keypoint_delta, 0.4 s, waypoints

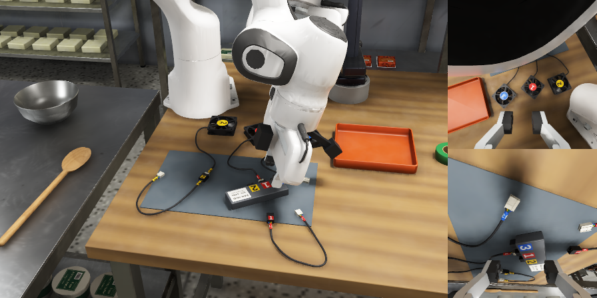R 70 569 766, -30 95 -5, 10 -2 -100, 55. L 109 438 971, -29 83 -47, -85 0 52, 24. Camera 614, -2 56 83, 100 4 0

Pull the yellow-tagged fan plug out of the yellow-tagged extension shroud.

R467499492529502493483502562 L497519489493502512488502505
